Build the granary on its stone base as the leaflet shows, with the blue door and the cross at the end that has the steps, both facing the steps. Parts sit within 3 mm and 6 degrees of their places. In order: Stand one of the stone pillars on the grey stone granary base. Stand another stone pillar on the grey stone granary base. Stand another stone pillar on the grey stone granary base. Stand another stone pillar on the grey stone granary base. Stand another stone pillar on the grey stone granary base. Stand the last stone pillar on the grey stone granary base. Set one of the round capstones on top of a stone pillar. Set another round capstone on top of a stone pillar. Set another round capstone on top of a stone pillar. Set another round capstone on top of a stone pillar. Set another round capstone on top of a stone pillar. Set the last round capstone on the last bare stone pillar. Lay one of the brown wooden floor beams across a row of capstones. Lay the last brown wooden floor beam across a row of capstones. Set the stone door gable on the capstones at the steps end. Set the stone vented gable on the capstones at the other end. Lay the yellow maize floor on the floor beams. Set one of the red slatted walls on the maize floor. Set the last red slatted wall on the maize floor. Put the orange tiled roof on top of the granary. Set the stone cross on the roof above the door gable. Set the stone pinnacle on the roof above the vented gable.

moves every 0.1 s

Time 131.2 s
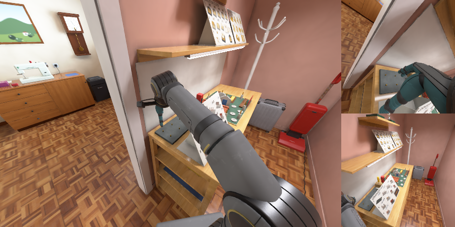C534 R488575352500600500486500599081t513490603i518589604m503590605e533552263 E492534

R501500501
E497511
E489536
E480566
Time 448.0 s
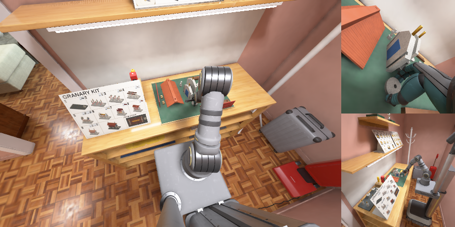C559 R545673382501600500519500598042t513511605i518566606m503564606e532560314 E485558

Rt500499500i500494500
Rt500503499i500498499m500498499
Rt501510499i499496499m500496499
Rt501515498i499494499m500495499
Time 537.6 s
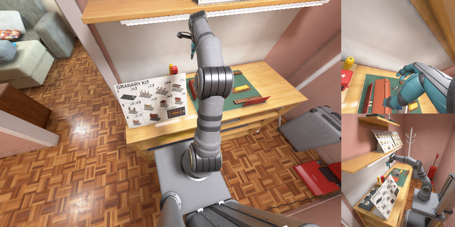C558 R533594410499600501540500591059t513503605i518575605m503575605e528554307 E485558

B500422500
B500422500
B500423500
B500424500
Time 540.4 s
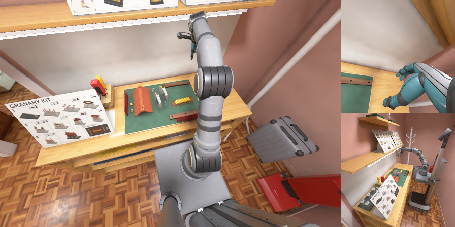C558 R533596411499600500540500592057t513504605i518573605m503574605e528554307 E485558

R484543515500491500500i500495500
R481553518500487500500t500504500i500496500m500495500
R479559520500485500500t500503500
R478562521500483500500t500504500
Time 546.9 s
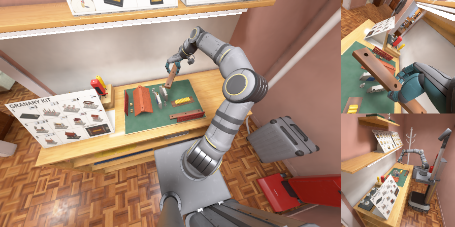C559 R502605383500600501403500524027t512519604i517559605m503559605e550556304 E485558

R496479473499489500500
hold
R499495495
hold
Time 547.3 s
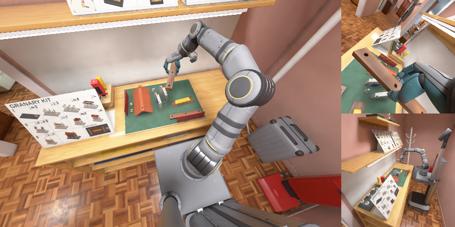C558 R501599376500600501401500514027t512519604i517559605m503559605e550554300 E485558

hold
R500500500
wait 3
Rt500515497
R501499500
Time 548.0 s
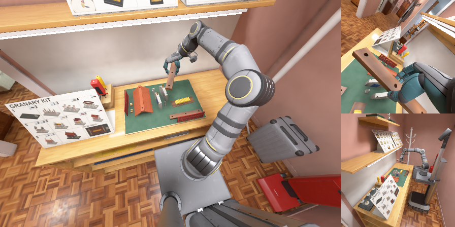C559 R501599376500600500401500514027t512519604i517559605m503559605e550554300 E485558

hold
hold
R501500501
hold
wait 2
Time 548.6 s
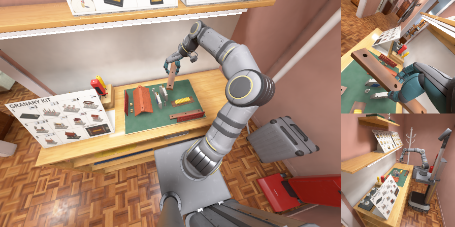C559 R501600376500600500401500514027t511519605i517558605m503559605e550554300 E485558

R500499500 B500501500
B499504499
B497508497
B495513495
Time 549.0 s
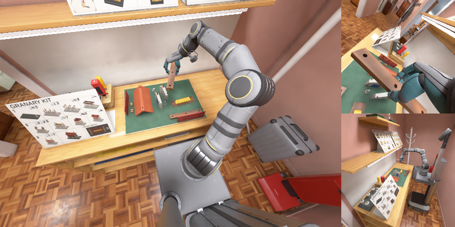C559 R501600376500600500401500514027t511519605i517558605m503559605e549554300 E485558

B494518494
B493522492
B492527490
B490531489
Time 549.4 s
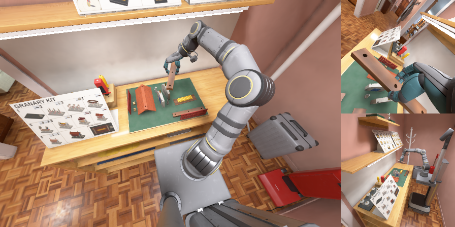C559 R501599376500600500401500514027t511519605i517558605m503559605e549554299 E485558

B489535488
B488539486
B487543485
B485547484
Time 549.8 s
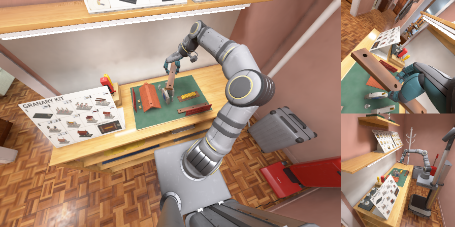C559 R501599376500600500401500514027t511519605i517558605m503559605e550554300 E485558

B484551482
B483554481
B482557480
Rt502515496i500490498 B482560479
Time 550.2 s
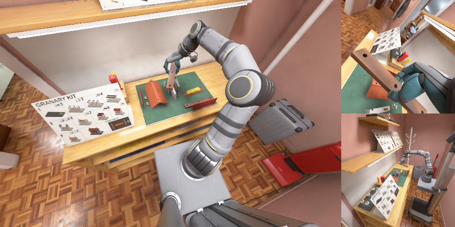C559 R501599376500600500401500514027t511519605i517558605m503559605e550554300 E485558

B481563478
B480565477
B479567476
B479569475
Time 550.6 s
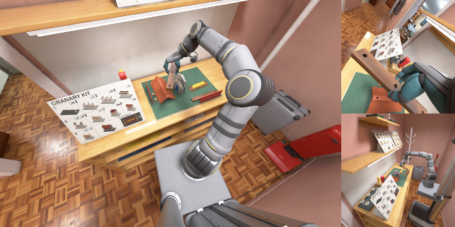C558 R501599376500600500401500514027t512519605i518558606m503559605e550554300 E485558

B479571475
B478573475
B478574474
B478575474
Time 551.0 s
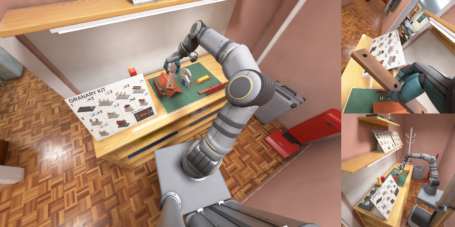C558 R501599376500600500401500514027t512519605i518558606m503559605e550554300 E485558

B477575474
B477575474
B477575473
B478575473
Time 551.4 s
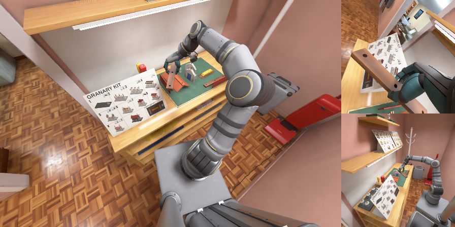C558 R501599376500600500401500514027t512519605i518558606m503559605e550554301 E485558

B478574474
B478573475
B478572475
B478571475
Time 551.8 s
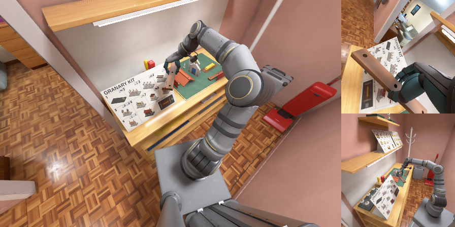C558 R501599376500600500401500514027t512519605i518558606m503559605e547554298 E485558

B479569475
B480567476
B480564478
B481562479
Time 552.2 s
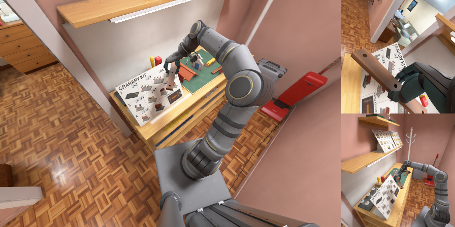C558 R501599376500600500401500514027t512519605i518558606m503559605e550554300 E485558

B482559479
B483556480
B483553481
B485550482
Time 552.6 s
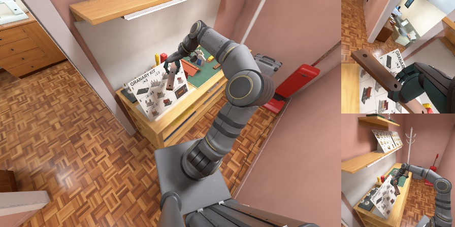C558 R501599376500600500401500514027t512519605i518558606m503559605e550554300 E485558

B486546484
B487542486
R501500501 B488538487
B489534488
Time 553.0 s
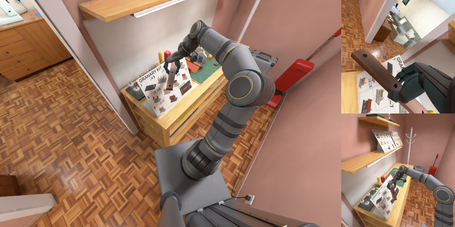C558 R501599376500600500401500514027t512519605i518558606m503559605e550554301 E485558

B490530489
B492525491
B494521492
B495516494
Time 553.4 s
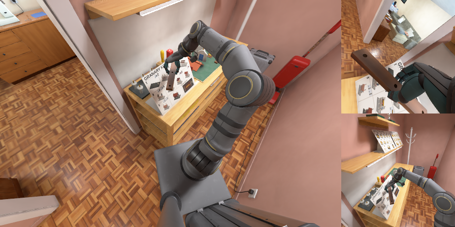C558 R501599376500600500401500514027t512519605i518558606m503559605e549554300 E485558

B496512496
Rt503515497i500490497m500495499 B497507498
B499504498
B501505494
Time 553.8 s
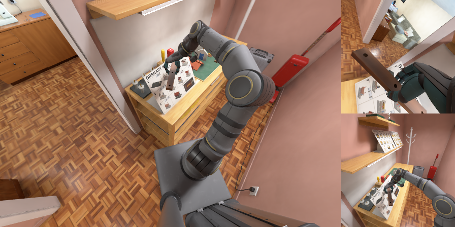C558 R501599376500600500401500514027t513519605i518558605m503559605e550554301 E485558

B504512486
B506521476
B509529466
B511537457
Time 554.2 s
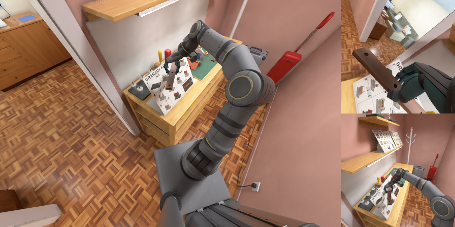C558 R501599376500600500401500514027t513519605i518558605m503559605e549554301 E485558

B514544449
B516551441
B519556434
Rt500515497 B521561428
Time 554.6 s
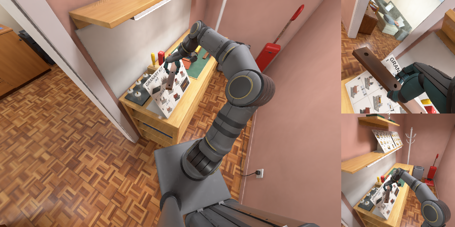C558 R501599376500600500401500514027t513519605i518558605m503559605e547554300 E485558

B522564424
B523567421
B524569419
B524570418
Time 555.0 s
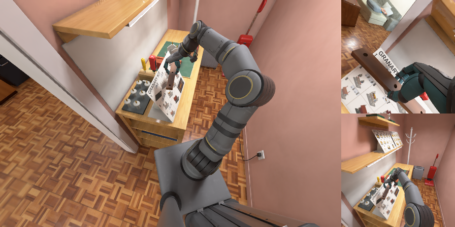C558 R501599376500600500401500514027t512519605i518558605m503559605e550554301 E485558

B524569418
B523567420
B522565423
B521562428
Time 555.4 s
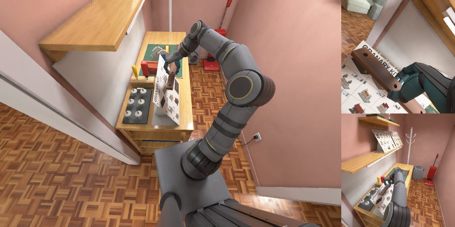C558 R501599376500600500401500514027t512519605i518558605m503559605e548554300 E485558

B519557433
B517552439
B515545446
B512539455
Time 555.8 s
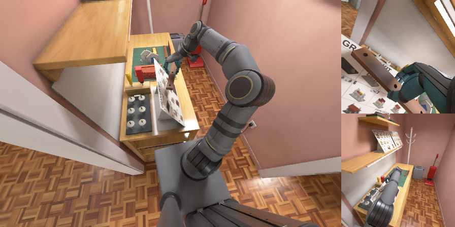C558 R501599376500600500401500514027t512519605i518558605m503559605e550554301 E485558

B509531464
B507523473
B505514483
B502506493
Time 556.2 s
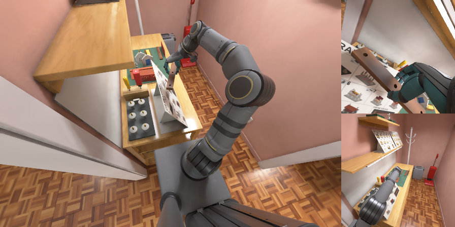C558 R502599376500600500401500514027t512518605i518558605m503559605e551554300 E485558

hold
hold
hold
hold
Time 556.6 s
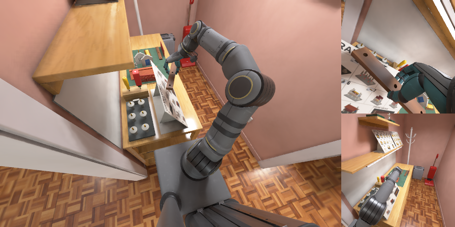C558 R501599376500600500401500514027t512518605i518558605m503559605e550554300 E485558

hold
hold
R487493503500499500500t502516496
R472487505500497500500
R453481507500495500500
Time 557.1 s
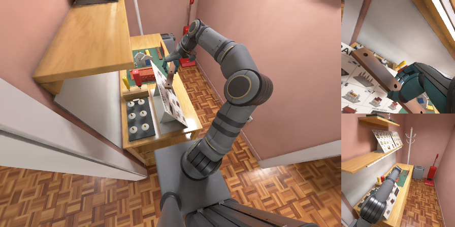C558 R498598377500600500401500513027t512519605i518558605m503559605e549554302 E485558

R442480506500494500500
R434487500500493500500
R431496493500492500500
R435511482500492500500
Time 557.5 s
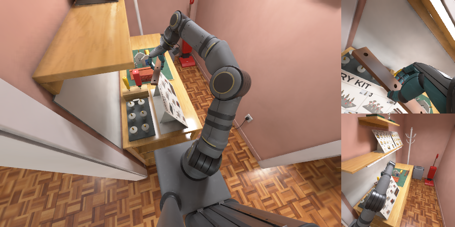C559 R482593377501600500400501507027t513519605i518558605m503559605e540557310 E485558

R440523473500491501500
R449535466501491501500
R455541462501490501500
R459545460500490501500
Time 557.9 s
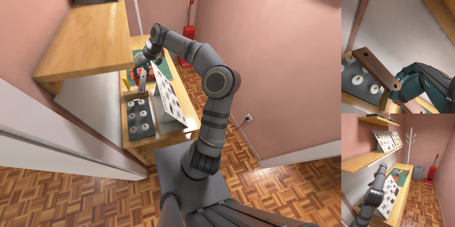C559 R461603368500600500400500496027t513519605i518558605m503559605e536557311 E485558

R461546459500490500500
R462547459500490500500
R462548459500490500500
R464551461500491501500
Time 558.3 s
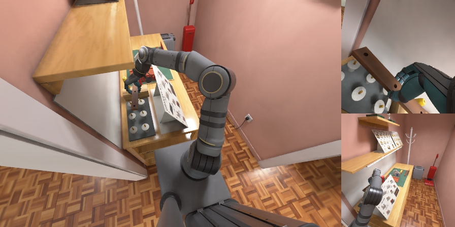C558 R448618355501600500401501485027t513519605i518558605m503559605e533558312 E485558

R466553464500492501500
R472554470500493501500
R478551476500494500500
R486545484500495500500
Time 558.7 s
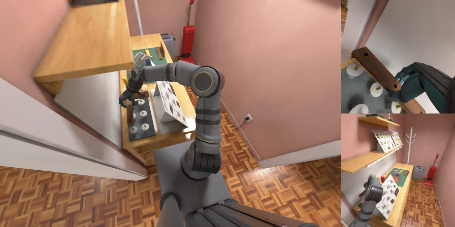C558 R439635345500600500403500477027t513519605i518558605m503559605e528562317 E485558

R493537491
R497527496
R500518499
R500510499
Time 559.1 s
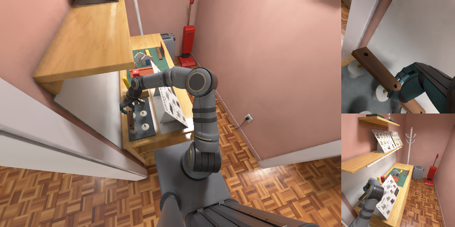C559 R437645342500600500403500474027t513519605i518558605m503559605e525566320 E485558

R501505500
hold
hold
R501500500
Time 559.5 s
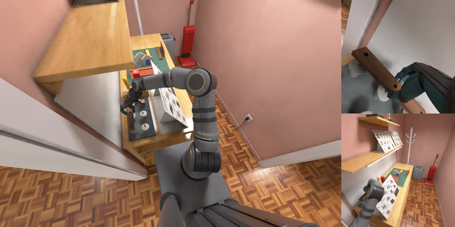C559 R437647342500600500403500474027t513519605i518558605m503559605e525567321 E485558

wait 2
R500499501501499500500
R501499502502499500500
R501500502
R501502502
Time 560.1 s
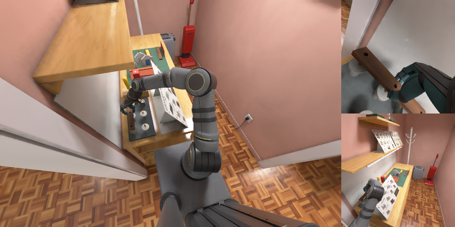C559 R437647342500600501404501473027t513519605i518558605m503559605e525567321 E485558

R501503501
R501503501
R501503500t500515496m501495498
R501503500
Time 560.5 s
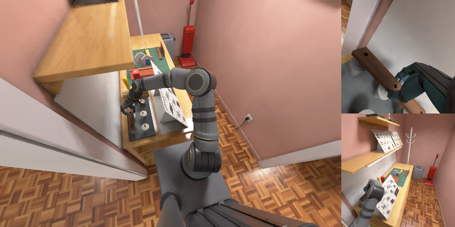C559 R437648343500600502404501473027t513519605i518558605m503559605e525567321 E485558

R500504500
R500506500
R500507501
R501508501
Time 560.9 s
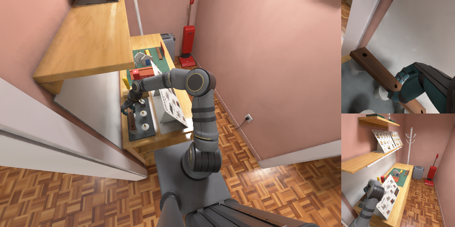C558 R436649343500600502404501473027t512518605i518558605m504559605e525568321 E485558

R501499500
hold
Rt502516496
hold
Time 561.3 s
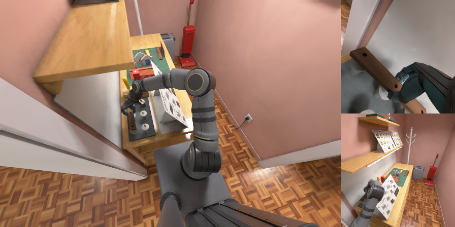C559 R437649342500600502404501473027t512518604i518558605m504559605e525568321 E485558

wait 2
R501497501
R501496501
R501495501t503516497i499491498
R500495500
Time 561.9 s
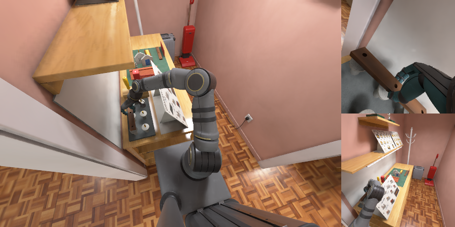C559 R437648343500600502404501473027t512518605i518558605m504559605e525568321 E485558

R500495500500502500500
R500496500500504500500
R500497501
hold
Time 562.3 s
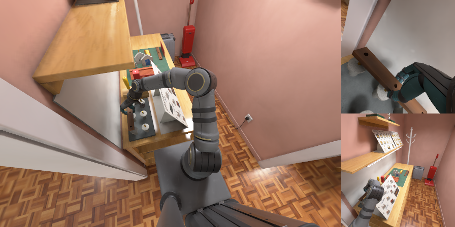C558 R437647343500600502403501476027t513519605i518558605m504559605e525566320 E485558

hold
hold
R501499500
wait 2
R501499500499499500500
R500499500498496500500
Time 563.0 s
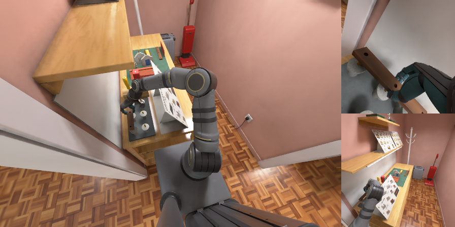C558 R437647343500600501403501476027t513519605i518558605m504559605e525566320 E485558

R500500501498495500500
R500502501
R501503500
R501503500
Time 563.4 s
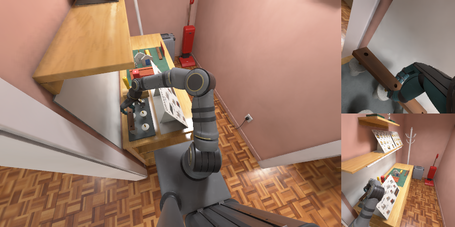C559 R436648343500600500404500472027t513519605i518558605m504559605e525568322 E485558

R501503500
R501504500
R500504500
R500506500
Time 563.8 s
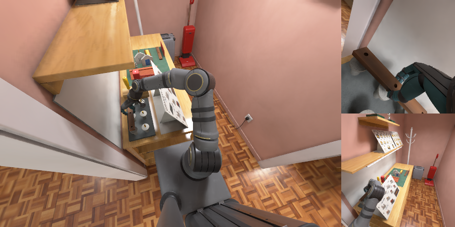C559 R436649343500600500404500472027t513519605i518558605m504559605e525569322 E485558

R500506500t500515496
R501507500
R501507500
R501507500
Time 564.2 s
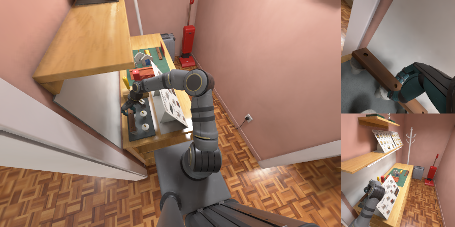C559 R436652343501600500404500472027t513519605i518558605m504559605e524570323 E485558

R500507500
R500507500
R500507500
R501507500
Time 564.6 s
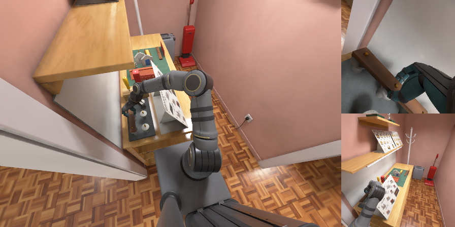C559 R436654343500600500404500472027t513519605i518558605m504559605e524571324 E485558

R501506500
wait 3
Rt500508499i500495499m500498500
Rt500501500i500500501m500500501
Rt500499500i500501500m500501500
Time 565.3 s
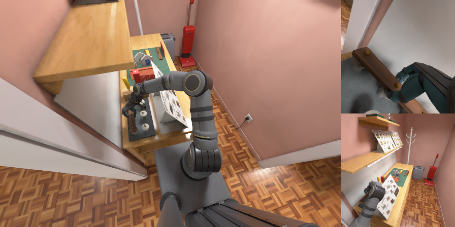C558 R436655343500600500404500472029t513518605i518559606m504559606e523572324 E485558

Rt500499500i500502500m500502500
Rt500498499i500502499m500502499
Rt500497500i500503500m500503500
Rt500492500i500508500m500507500
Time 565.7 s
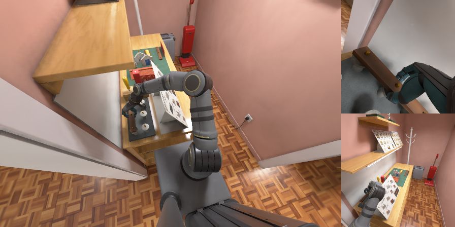C559 R436655342500600500404500472034t512515604i518562605m504562605e524572324 E485558

Rt500494500i500507500
Rt500496500
hold
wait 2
R501493501
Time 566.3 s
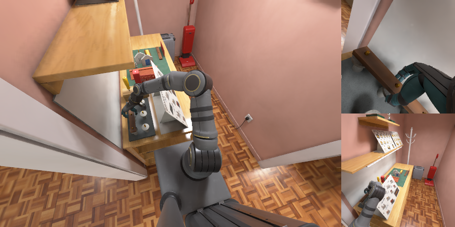C558 R436655342500600500404500472045t512510605i518568605m504568605e524572324 E485558

R501483501
R504468501500501500500
R508454502500503500500
R515443504500505500500
